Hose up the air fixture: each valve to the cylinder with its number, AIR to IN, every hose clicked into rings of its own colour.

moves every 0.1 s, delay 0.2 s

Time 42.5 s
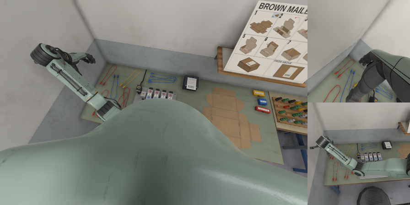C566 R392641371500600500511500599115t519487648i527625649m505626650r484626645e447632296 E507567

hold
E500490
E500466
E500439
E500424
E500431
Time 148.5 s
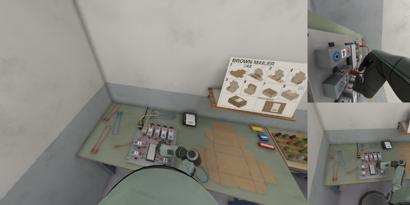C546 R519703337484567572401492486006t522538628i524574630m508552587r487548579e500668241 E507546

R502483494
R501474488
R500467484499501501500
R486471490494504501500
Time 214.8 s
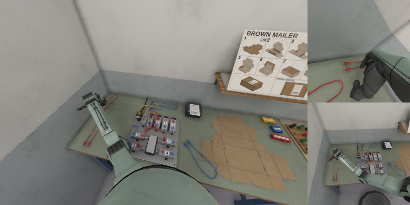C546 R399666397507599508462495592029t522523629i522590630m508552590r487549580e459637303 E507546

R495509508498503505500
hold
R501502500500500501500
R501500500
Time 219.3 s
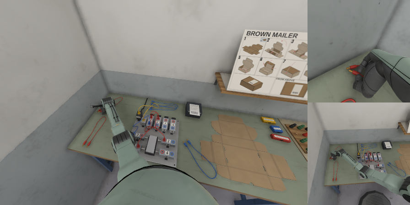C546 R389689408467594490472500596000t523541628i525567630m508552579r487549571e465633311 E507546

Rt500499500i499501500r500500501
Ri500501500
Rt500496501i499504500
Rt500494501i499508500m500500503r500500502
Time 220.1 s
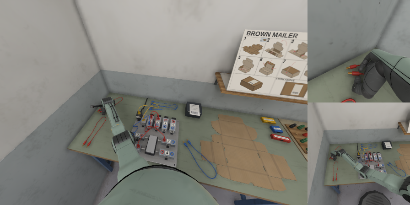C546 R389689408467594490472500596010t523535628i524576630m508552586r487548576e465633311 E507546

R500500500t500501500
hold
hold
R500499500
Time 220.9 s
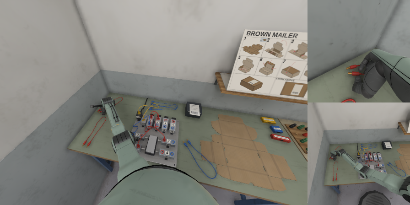C546 R389689407467594490472500596009t522536628i524576631m508553589r487548579e465633311 E507546

hold
hold
hold
hold
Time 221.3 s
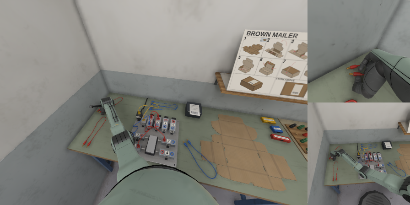C546 R388689407467594490472500596009t522536628i524576631m508553589r487548579e464633311 E507546

Rt500502500i500496500
Rt500504500i501495500
Ri501495500
Ri501495500
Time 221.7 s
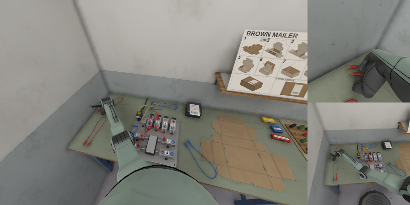C546 R388689407467594490472500596008t522537629i524575631m508553589r487548579e464633311 E507546

Rt500502500i500495500
Rt500503500i500498500
Rt500508496i501491495m500500499r500500499
Rt502518491i504483490m500499496r500500497
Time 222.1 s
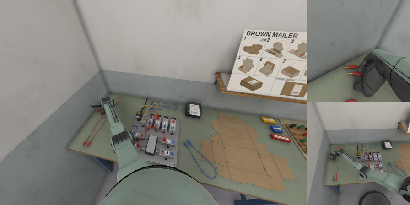C546 R388689407467594490472500596002t523540629i524569631m508553589r487548579e464633311 E507546

Rt503524485i505477484r500500496
Ri505477485m500500496
Rm500500496r500500497
Rm500500496r500500497
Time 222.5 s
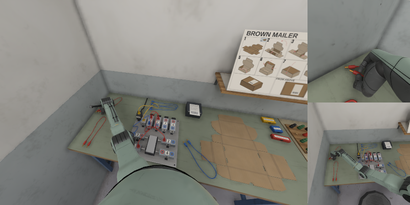C546 R388689407467594490472500596000t523543628i525567630m508552586r487549576e464633311 E507546

Rt502524486i505476484m500500496r500500497
Rm500500496r500501497
hold
Rt503525485m500501497r500501497
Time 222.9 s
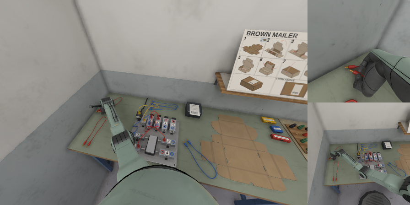C546 R388689407467594490472500596000t523543628i525567631m508552580r487549572e464633311 E507546

hold
hold
R500490500m500501499r500501498
R500480499501500499500
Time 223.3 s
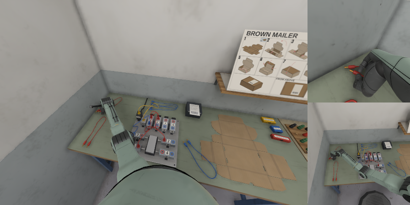C546 R388689407467594490472500596000t523543629i525567631m508553577r487550569e464633311 E507546

R502471495503498494500
R505468488506495489500
R508468482509492484500
R512472478510491481500
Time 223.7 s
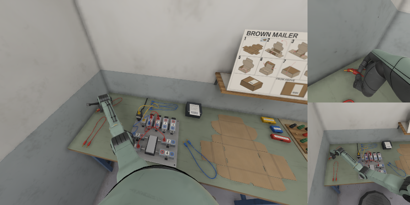C546 R389679406473596493470498595000t523543629i525567631m508554576r487551567e464634310 E507546

R516472476511490480500
R522473475512489480500
R528475475513488481500
R535478475513488483500
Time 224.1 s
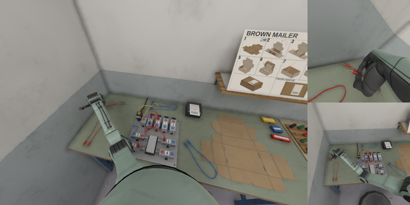C546 R396666397500600508455492589000t523543629i525567631m508554576r487551567e462639303 E507546

R541482477512487486500
R545485480510486488500
R547488483509485489500
R548491485508485489500
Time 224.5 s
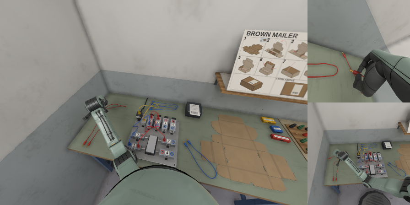C546 R411658388517595528439488579000t523543629i525567631m508554576r487551567e468649292 E507546

R550492487508486490500
R551492488508486491500
R551493490507486492500
R552494491506486492500
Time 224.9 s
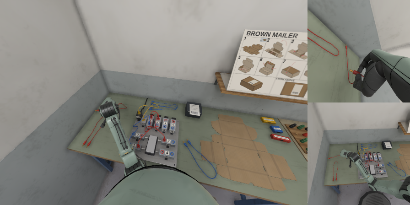C546 R432652382522586545422488561000t523543629i525567631m508554576r487551567e480658283 E507546

R552495493506486492500
R552496494507485493500
R553497495507485493500
R553498496507486493500
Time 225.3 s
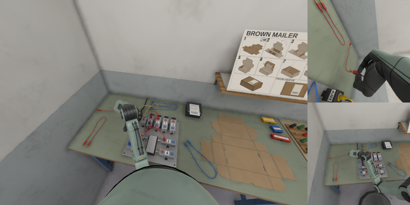C546 R457649378519577561408492538000t523543629i525567631m508554576r487551567e493663277 E507546

R547499497506488494500
R539500498505490496500
R530501499504492497500
R521501499503495498500
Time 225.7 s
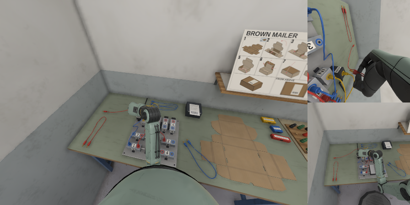C546 R476647377512569571402497520000t523543629i525567631m508554576r487551567e502665272 E507546

R511500499501498498500
hold
R500500501500500500500
hold
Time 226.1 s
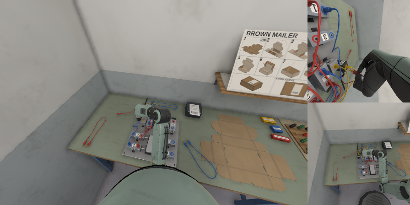C546 R486647376508566575401500511000t523543629i525567631m508554576r487551567e506665271 E507546

hold
hold
B492500500
B479500500
B465500500
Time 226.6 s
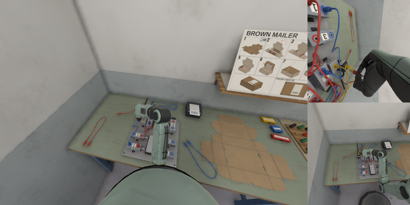C546 R486647377508566575401500511000t523543629i525567631m508554576r487551567e506665271 E507546

B457500500
B454500500
B456500500
R500501502 B464500500
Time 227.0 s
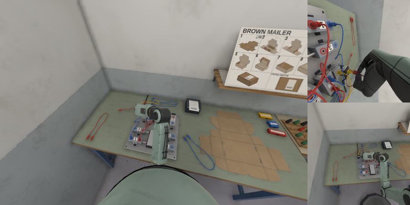C546 R486647377508566575401500511000t523543629i525567631m508554576r487551567e506665271 E507546

B476500500
B490500500
hold
hold
